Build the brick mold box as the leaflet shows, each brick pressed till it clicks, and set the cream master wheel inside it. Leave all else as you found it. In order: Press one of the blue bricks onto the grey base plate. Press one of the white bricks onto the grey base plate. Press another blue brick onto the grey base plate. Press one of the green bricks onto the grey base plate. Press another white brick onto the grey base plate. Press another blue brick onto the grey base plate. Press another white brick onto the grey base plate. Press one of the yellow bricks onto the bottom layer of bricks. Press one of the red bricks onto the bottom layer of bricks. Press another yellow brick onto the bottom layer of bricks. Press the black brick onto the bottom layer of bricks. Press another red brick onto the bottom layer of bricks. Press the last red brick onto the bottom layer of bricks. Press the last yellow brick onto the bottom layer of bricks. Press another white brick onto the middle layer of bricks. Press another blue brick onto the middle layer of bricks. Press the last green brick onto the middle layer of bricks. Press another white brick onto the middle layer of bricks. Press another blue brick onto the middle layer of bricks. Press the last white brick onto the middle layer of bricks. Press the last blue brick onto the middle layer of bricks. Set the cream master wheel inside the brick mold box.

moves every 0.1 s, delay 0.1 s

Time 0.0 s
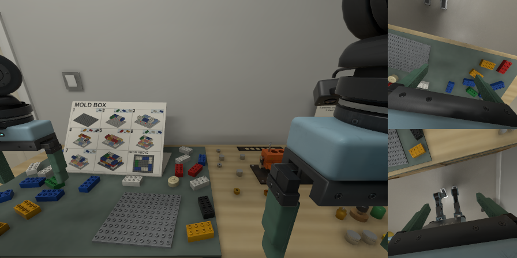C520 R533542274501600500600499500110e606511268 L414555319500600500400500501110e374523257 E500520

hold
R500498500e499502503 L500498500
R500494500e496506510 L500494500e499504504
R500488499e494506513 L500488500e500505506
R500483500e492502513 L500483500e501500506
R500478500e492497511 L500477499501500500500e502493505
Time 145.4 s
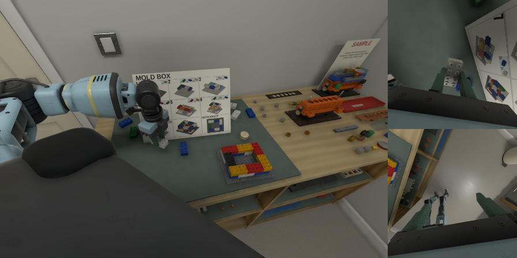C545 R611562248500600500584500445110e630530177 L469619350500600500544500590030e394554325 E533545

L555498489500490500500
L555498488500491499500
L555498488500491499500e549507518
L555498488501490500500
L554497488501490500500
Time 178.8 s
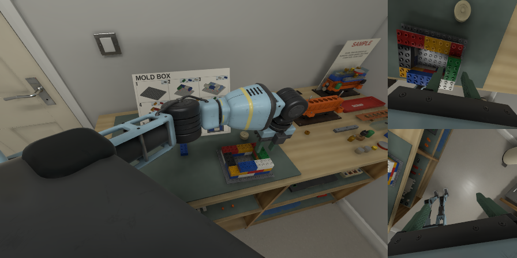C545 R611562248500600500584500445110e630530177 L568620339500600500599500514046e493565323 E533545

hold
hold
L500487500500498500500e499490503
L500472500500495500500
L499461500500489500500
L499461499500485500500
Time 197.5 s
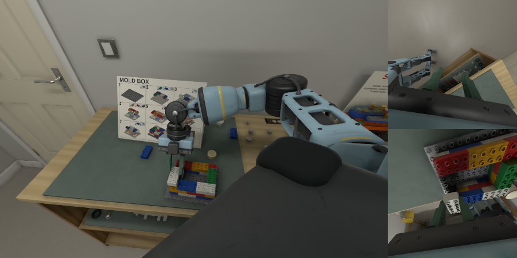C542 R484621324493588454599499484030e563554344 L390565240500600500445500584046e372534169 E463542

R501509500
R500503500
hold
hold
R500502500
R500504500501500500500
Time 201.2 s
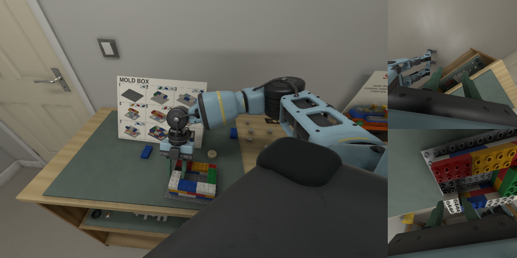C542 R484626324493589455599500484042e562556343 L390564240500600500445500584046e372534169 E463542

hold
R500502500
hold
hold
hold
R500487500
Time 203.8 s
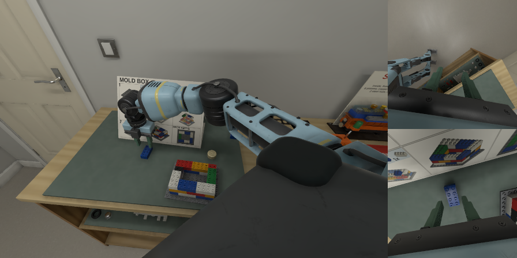C542 R447630362500600500598500482045e517554335 L390564240500600500445500584046e372534169 E463542

R499522500
R499516499
R500510499
R500505500
hold
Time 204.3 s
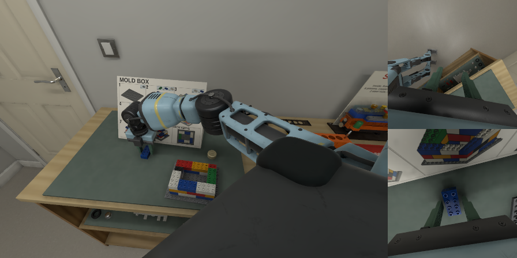C542 R447639362499600500599501483045e515560333 L390564240500600500445500584046e372534169 E463542

hold
R500500500500500500460
R500500500500500500460
R500500500500500500461
hold
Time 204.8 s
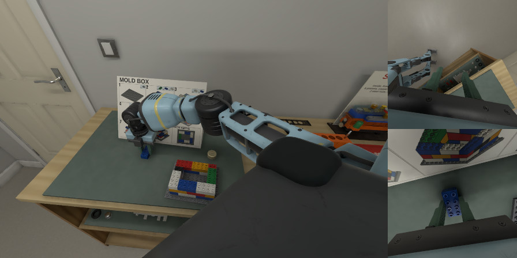C542 R447639362499600500599501483031e515561333 L390564240500600500445500584046e372534169 E463542

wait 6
R500499501
hold
R500499500
hold
hold
R500486500
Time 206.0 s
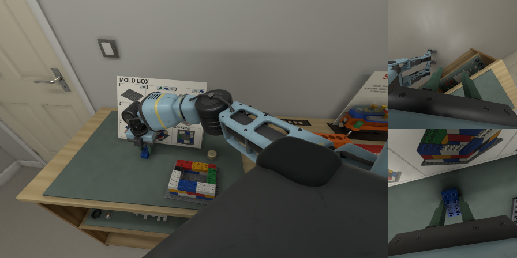C542 R447639362499600500599501483030e515560333 L390564240500600500445500584046e372534169 E463542

R501470499
R506458497
R513457491e522470513
R523463485e533470515
R533474479
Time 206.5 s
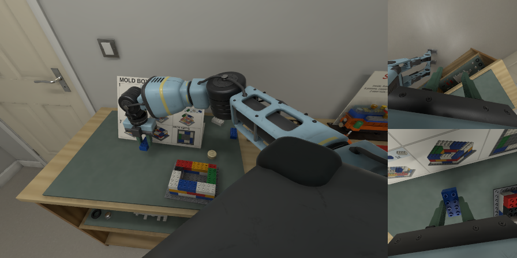C542 R450621360499600501599501483030e522551338 L390564240500600500445500584046e372534169 E463542

R540488475
R542495473
R543500472
R543501473
R542502473
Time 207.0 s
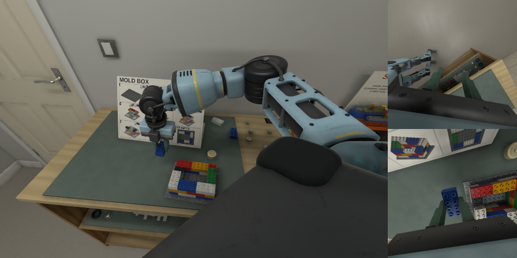C542 R472616346499600501599501483030e545543344 L390565240500600500445500584046e372534169 E463542

R539503475499499499500e534496500
R528508482
R515513490
R505511496
hold
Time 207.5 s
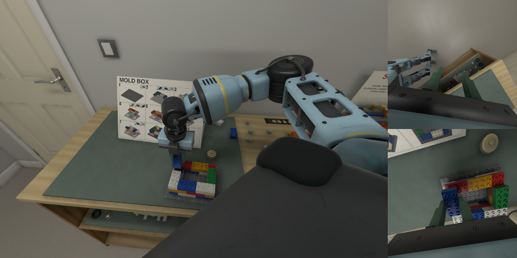C542 R487620337500600500599500484030e560542344 L390564240500600500445500584046e372534169 E463542

hold
hold
R501506502500500499500
R501512503
R500515501
R499513499
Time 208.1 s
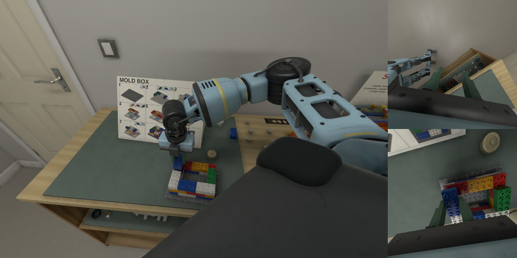C542 R487623337501600499599499484030e560544344 L390564240500600500445500584046e372534169 E463542

R500508499501500500500
R500503500
hold
hold
R499500500499500500500
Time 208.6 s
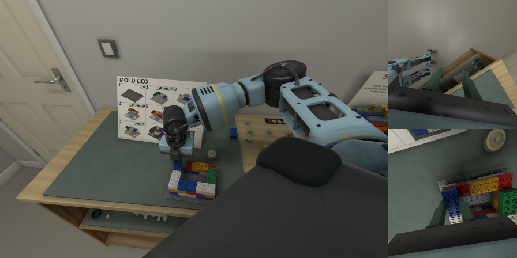C542 R487626337501600500599499484030e559546344 L390564240500600500445500584046e372534169 E463542

R499500499499499500500
R500502499
R500504500
R500507500
R500510500
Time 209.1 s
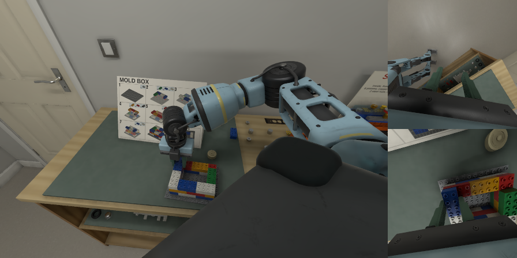C542 R486627337501600499599499485030e559546344 L390564240500600500445500584046e372534169 E463542

R501515500
R501520500
R501518500
hold
hold
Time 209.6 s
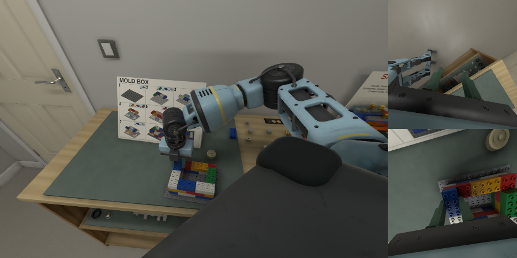C542 R486628338500600500599500484031e558547345 L389565241500600500445500584046e371535170 E463542

hold
R501509500
R501502500499500500511
R500500500
hold
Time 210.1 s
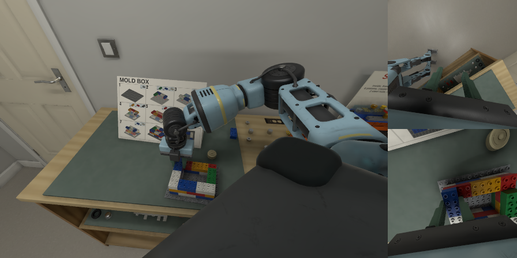C542 R487628337501600500599499484034e559547344 L390565240500600500445500584046e372534169 E463542

R500499500
hold
hold
hold
R501484500
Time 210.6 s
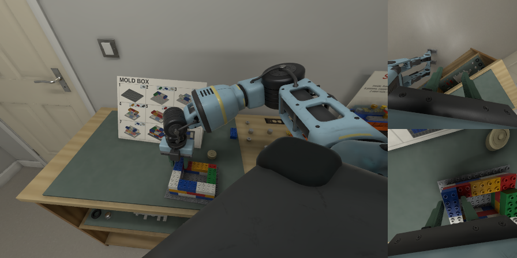C542 R487628337501600499599499484042e559547344 L390564240500600500445500584046e372534169 E463542

R504469502500502500500e508483499
R516470512500511500500e522483498
R531481522500520500500e535491495
R542492528500526500500e544498492
R545496532500529500500e544500490
